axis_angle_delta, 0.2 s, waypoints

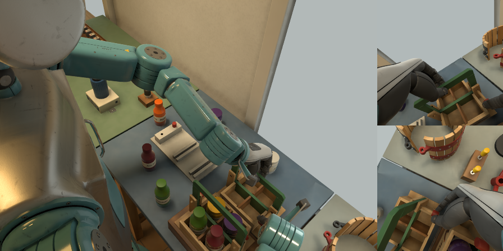R 458 -190 79, 21 78 -59, 14 -62 -77, 3, tips 16 33 124, 16 59 125, 7 45 63. L 494 -100 156, 10 -19 -98, -97 -25 -5, 3, tips 15 -39 123, 20 -57 125, 4 -57 125. Base. Camera 125 -383 831, 32 58 -75, 88 -47 1

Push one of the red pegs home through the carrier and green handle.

right position: 0.6 0.1 0.0; gripper: 0.0; thumb: 0.1 1.0 -0.3; index: 0.2 -1.0 -0.3; middle: 0.0 0.0 0.0
left position: 0.0 0.0 -0.2; rotation: 0.55 0.83 0.09 0.2; gripper: 0.0; thumb: 0.1 -1.6 -0.6; index: 0.0 1.2 -0.5; middle: 0.0 0.5 -0.2
base: 0.0 0.0 0.0
